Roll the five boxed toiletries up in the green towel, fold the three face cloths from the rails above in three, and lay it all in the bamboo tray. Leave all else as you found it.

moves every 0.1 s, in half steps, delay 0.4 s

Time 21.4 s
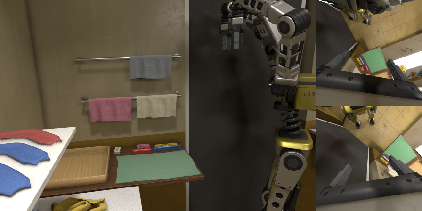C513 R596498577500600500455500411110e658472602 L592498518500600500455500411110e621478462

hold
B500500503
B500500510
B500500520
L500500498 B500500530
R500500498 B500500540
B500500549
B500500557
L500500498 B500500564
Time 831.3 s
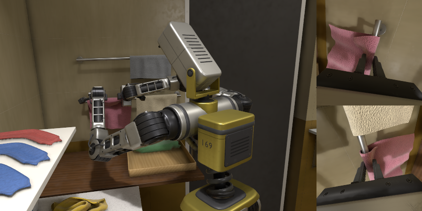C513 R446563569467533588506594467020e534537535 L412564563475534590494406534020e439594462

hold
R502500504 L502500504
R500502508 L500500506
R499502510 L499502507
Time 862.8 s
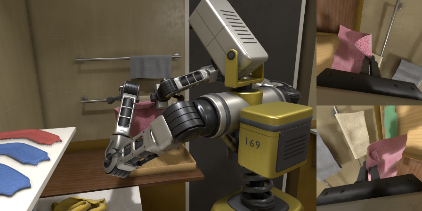C513 R494562521472549583507587451009e572523508 L461562516479550584493413550004e463590424

R532544508493498499500 L532544505493498499500e523520503
R531544509493498499500 L532542505491500498500
R532544508493498499500 L532544505491498498500
R531542507493498499500 L531542507494498498500
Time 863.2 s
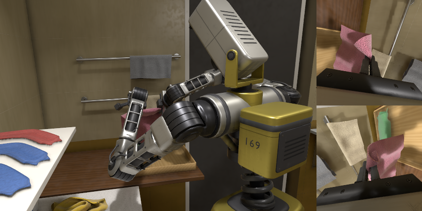C513 R502573522471554579508583446009e579527513 L468573518477554581492416554004e467594424

R532542508493498499497 L533544506493498499500
R532542508493498499500 L532542505493498499500
R529538508494500498500e527510511 L529538505493498499500
R523534506494500498500 L523534503494498498500
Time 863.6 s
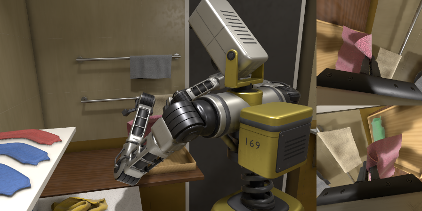C513 R509582524470558576509581442008e585531517 L475582519477559577491419559004e472598425

R517524504496500499497 L519526502496500499500
R513518503496500499504 L513516503
R506508502498498499504 L507508501498500499500
hold
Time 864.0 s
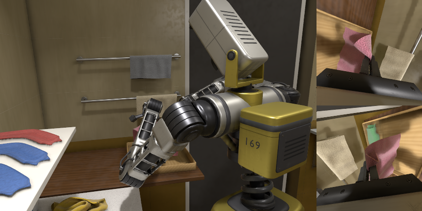C513 R515590526470562572511578438005e591534519 L481591520476563574489423562004e476601426

R500500500500500500500
hold
hold
hold
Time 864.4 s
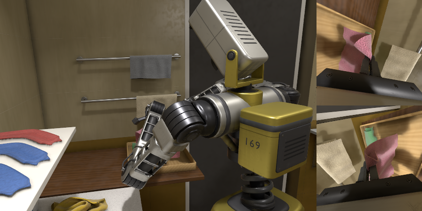C513 R516593526470563571512577437005e593535520 L483593520477564573489423563004e477601426

hold
hold
hold
hold
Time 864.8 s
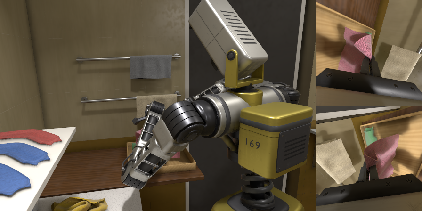C513 R516593526470563571511577437005e593535520 L483593520477564573489423563004e477601426

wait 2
R499502502 L499506502
R499506504 L498512503497500500500
R498510506497500500500 L498518506
R499512507 L498520509497500500500
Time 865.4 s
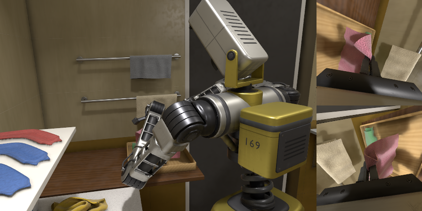C513 R516593526470563571511577437005e593535520 L483593520477564573489423563004e477601426

R500512510496500499500 L498522512496500499500
R497512513496500499500 L497522513
R496512515494500501500 L496520515497500500500
R497514513 L496520515496500499500
